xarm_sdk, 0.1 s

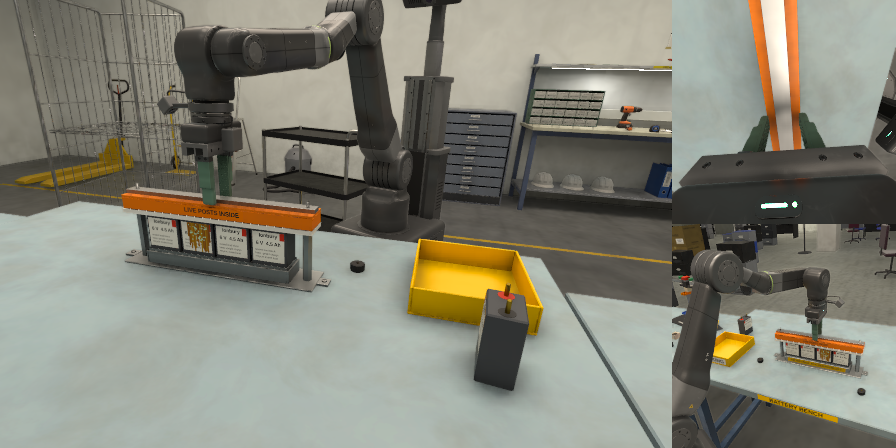R 660 12 143, 0 0 -100, -92 -40 0, 42. Base. Camera 1039 566 321, -75 -58 -33, -62 78 3
arm.set_servo_cartesian([659.7, 12.3, 142.9, -180.0, 0.0, -66.3])
arm.set_gripper_position(326)
base.move(0.0, 0.0, 0.0)

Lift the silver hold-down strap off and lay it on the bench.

arm.set_servo_cartesian([659.6, 12.1, 143.0, -179.9, 0.0, -66.3])
arm.set_gripper_position(17)
